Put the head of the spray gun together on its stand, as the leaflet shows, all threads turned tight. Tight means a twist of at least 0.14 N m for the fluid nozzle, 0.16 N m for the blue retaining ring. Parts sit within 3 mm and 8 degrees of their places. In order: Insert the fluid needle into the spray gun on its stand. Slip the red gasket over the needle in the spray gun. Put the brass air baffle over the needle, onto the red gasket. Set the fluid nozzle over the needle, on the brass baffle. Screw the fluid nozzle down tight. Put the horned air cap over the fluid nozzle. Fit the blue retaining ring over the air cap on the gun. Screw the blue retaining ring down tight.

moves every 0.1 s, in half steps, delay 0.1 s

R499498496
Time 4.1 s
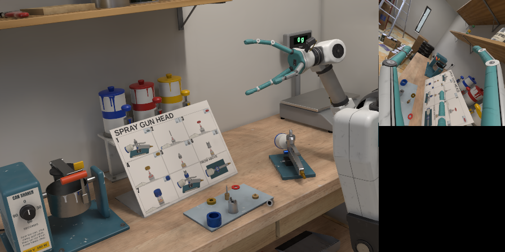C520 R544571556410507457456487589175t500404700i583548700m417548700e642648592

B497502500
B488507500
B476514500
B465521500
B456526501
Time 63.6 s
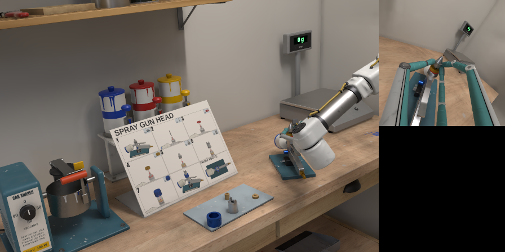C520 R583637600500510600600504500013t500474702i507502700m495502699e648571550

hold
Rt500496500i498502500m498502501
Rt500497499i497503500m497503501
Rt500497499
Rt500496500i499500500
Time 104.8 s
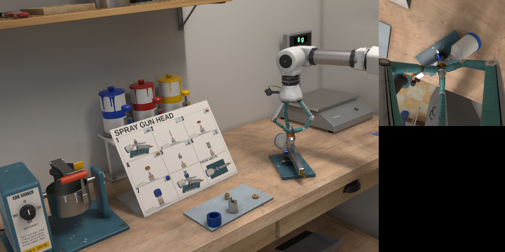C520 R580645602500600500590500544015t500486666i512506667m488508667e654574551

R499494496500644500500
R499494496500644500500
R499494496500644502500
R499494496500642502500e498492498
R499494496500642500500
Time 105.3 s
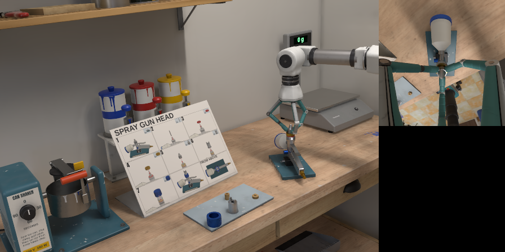C520 R580645602500600500584500445015t500487666i512506667m488508667e654573551

R500494498500644500500
R500494498500640500500
R500494498502624500500
R500494498502604500500t500512493i482492489m515489489
R498494498502588500500
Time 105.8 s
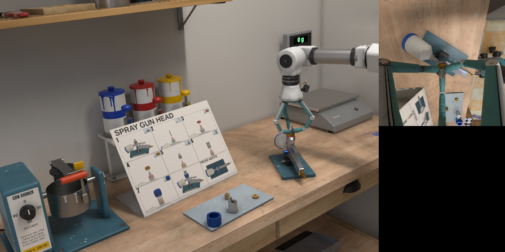C520 R580645601500600500499500400015t500487666i512506667m488508667e654571550

R498494498500582500500
R498494498500580500500
R500494498500578500500
R500494498502578500500
R500494498502578500500e496494499
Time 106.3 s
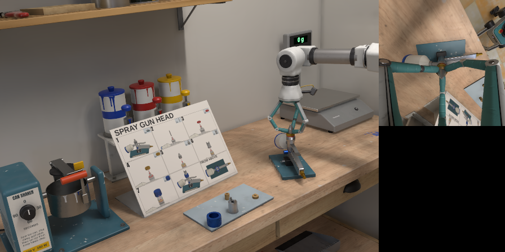C520 R580645601500600500442500418015t500487666i513506667m489508667e653571550

R500494498500580500500t500512494i481495489m514487490
R500494498500580500500
R500494498500580500500
R500494498500576500500i479497488m513485489
R500494498500554500500
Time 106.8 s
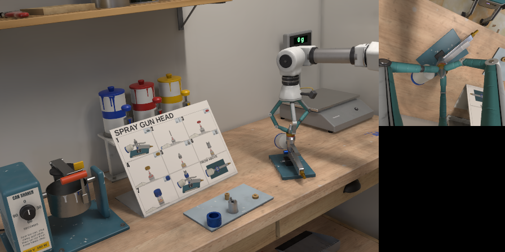C520 R580645601500600500408500462016t500487666i514503667m490510667e653569550

R500494498502530500500
Ri478499489m511482489
hold
R502494498500502500500
Rm510481488
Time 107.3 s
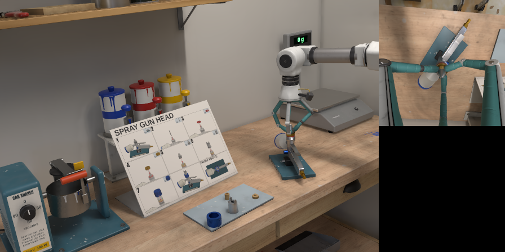C520 R580644602500600500401500484015t500486667i513506667m491511667e653569550

Rt500506497i489498495m506492495
R502496498500500500500t500499500i500499500m501500500
R502496498500498500500i501500500m499500500
Rt500499500i501500500m498501500
R499494496500488500500t500498500i501501500m497501500
R499488496500470500500t500497500i501501500m497501500
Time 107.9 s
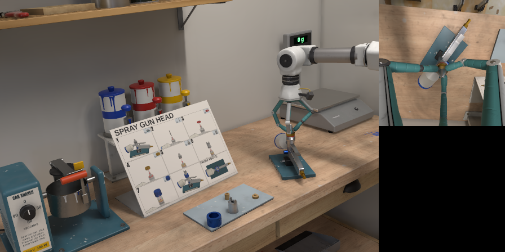C520 R580644602500600500401500484019t500484667i515507668m490512667e653569550

R499480496500444500500t500492500i507505499m491503500
R501474496500420498500i506505500m491501500
R501470496500404498500e493492497
R499468496502396500500m497499500
R499466496502392500500m499499500
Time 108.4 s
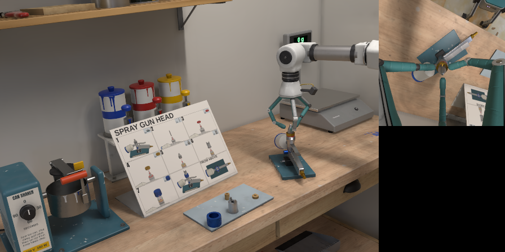C520 R580641602500600500416500446036t500476667i521512668m480514668e653568550

R499466496500392500500
R501468496500392500500
R499468496500392500500
R501466496500390500500
R501466496502390500500
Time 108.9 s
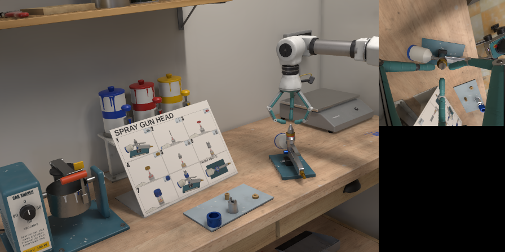C520 R580635602500600500478500403036t500476667i521512668m479513668e653567549

R499466496502392500500
R499468496502394500500
R499470496500406500500e489490498
R501476496500422498500e489492498
R501482496500448498500
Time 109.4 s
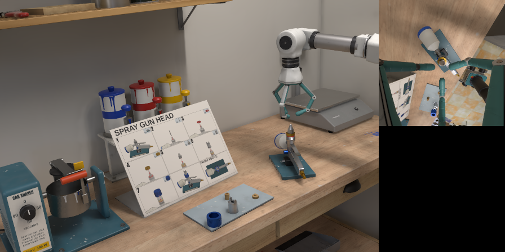C520 R580628602500600500551500414036t500476667i521512668m479513668e652566549

R500488498500470500500
R500494498
hold
hold
hold
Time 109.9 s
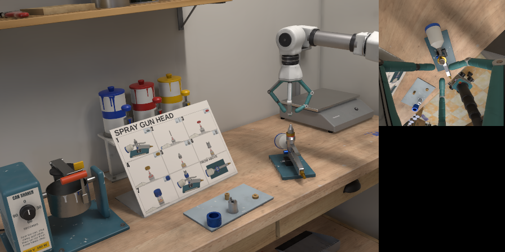C520 R580627602500600500570500429036t500476667i521512668m479513668e651565549

Rt500497504i502501503m498501503
Rt500481519i515509518m485508518
Rt500456530i537522530m463521530
Rt500443524i545526525m455526525
Rt500456510i536521511m464521511
Ri521512502m479512502
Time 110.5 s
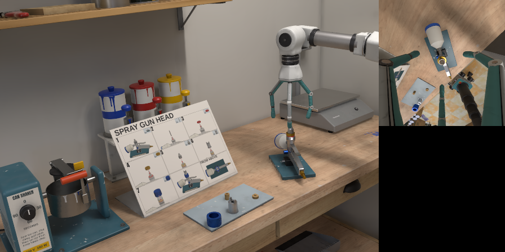C520 R580627602500600500570500429145t500418700i567539700m433539700e651565549

Rt500492499i512507499m488507499
Rm494503499
hold
R495496485502496502500t500506500i495497500m505497500
R482496465507488503500t500512500i490494500m511494500
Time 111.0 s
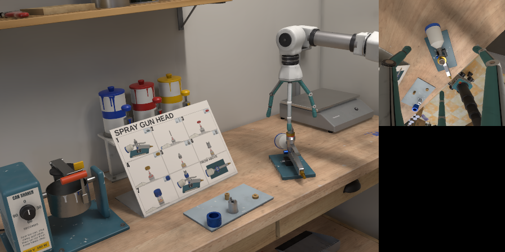C520 R580627602500600500570500429175t500404699i583548699m417548699e651565549

R469496439511478504500t500512500i490494500m510494500
R453498412515468505500t500512500i490494500m510494500
R441500394518460506500t500512500i490494500m510494500
R434500383518454508500t500512500i490494500m510494500
R433504379521452510500t500512500i490494500m510494500e516494497
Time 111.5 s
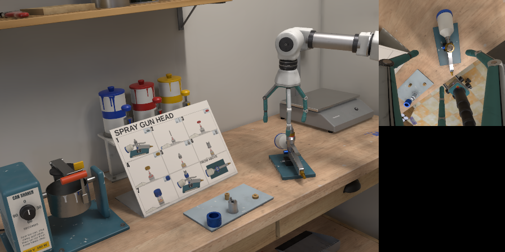C520 R571627588496599509583509444136t500426699i565537700m436537700e656564548

R433510379521450510500t500512500i490494500m510494500e508496498
R433518379521450510500t500512500i490494500m510494500e502498500
R434524381521450510500t500512500i490494500m510494500e496500501
R436532383521448510500t500512500i490494500m510494500e486500501
R437536385521448510500t500512500i490494500m510494500
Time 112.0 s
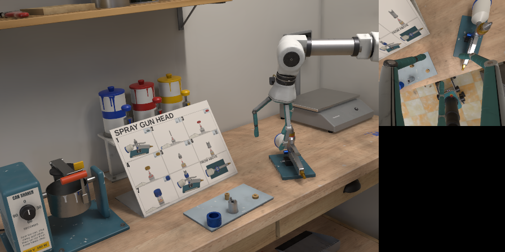C520 R556630564484596521596521479097t500447700i548528700m452527700e657562548

R439540386521448510500t500512500i490494500m510494500
R439544386521448510500t500512500i490494500m510494500
R439546388522446510500t500512500i489494500m511494500
R439546388522446510500t500505500i489494500m510494500e453504502
R440546390522448510500t500504500i495498500m505498500e449500501
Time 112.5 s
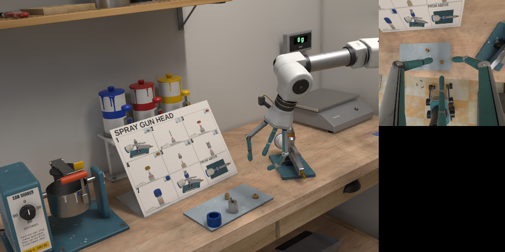C520 R542639542468591527594527520058t500467700i532518700m469518700e650562548

R443544396521450510500
R450538408518456508500t500508498i493496498m508496498
R460528429514466507500t500501500i498499500m502499500
R476518452509478504500
R488508474
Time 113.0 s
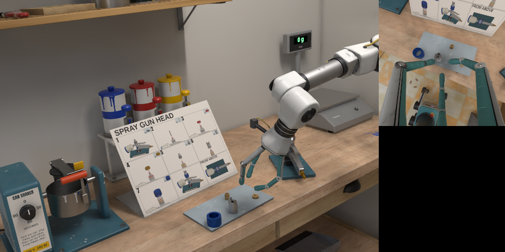C520 R531647523455585527581527552044t500472699i525515699m476514699e638562548

R496502489t500499500i501500500
Rm499500500
hold
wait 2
R485502507491500486500
R469508517483500469500
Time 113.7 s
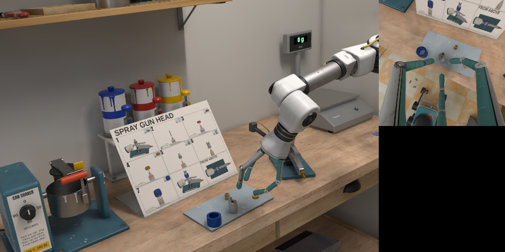C520 R529648521453584526579527554048t500470699i526515699m474515700e636563547

R454512524476500456500
R448516525473500451500
R446516524471500451500
R448522523471500451500
R457534517477500460500
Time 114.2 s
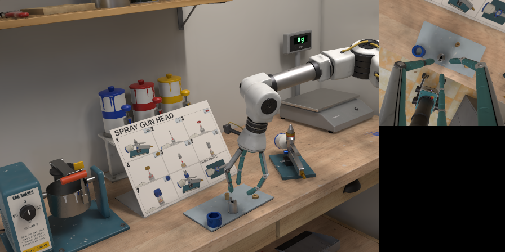C520 R523652525480597512585511551048t500470699i526515699m474515700e620566545

R468546513484500471500
R483554506
R495552503496500493500
R500544500500500498500
R500532500
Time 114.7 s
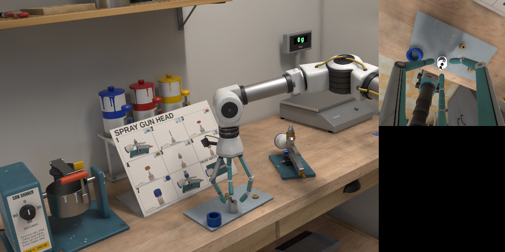C520 R518661528500600500586500551048t500470699i526515699m474515700e605575541

R500520498
hold
hold
hold
hold
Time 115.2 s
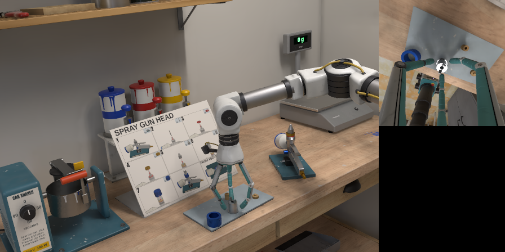C520 R518666528500600500586500550048t500470699i526515699m474515700e605577541

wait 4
Rt500505500i496498500m505497500
hold
Rt500505500i496498500m505497500
Rt500505500i496498500m505497500
R500498498t500505500i496497500m505497500
Rt500505500i496497500m505497500e498496498
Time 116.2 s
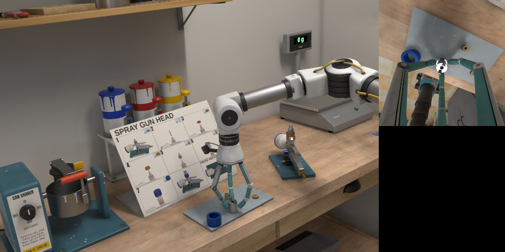C520 R518666528500600500586500550035t500477699i521512699m480511700e605577541

Rt500505500i496498500m505497500
Rt500505500i496498500m505497500
Rt500501499i498499499m503498499
Rt500505498i492495497m508495497
Rt500509496i487492495m513492494
